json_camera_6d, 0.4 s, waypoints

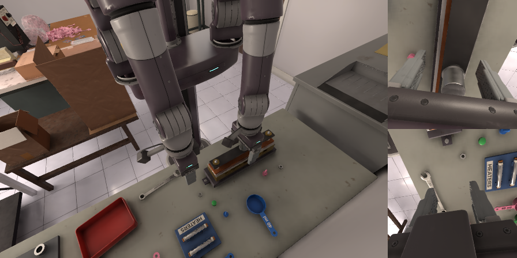R -23 125 515, 9 65 76, 47 64 -60, 55. L 175 76 620, 10 64 76, -47 -64 60, 82. Base. Camera 1436, -9 -65 -76
{"right": {"position": [-0.023, 0.125, 0.515], "rotation": [0.879, -0.410, 0.245, 0.469, 0.645, -0.603], "gripper": 0.055}, "left": {"position": [0.175, 0.076, 0.620], "rotation": [-0.877, 0.419, -0.237, -0.471, -0.644, 0.604], "gripper": 0.082}, "base": [0.000, 0.000, 0.000]}

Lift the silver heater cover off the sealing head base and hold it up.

{"right": {"position": [-0.023, 0.125, 0.515], "rotation": [0.878, -0.409, 0.246, 0.470, 0.645, -0.602], "gripper": 0.055}, "left": {"position": [0.175, 0.087, 0.632], "rotation": [-0.877, 0.419, -0.237, -0.470, -0.643, 0.604], "gripper": 0.082}, "base": [0.000, 0.000, 0.000]}
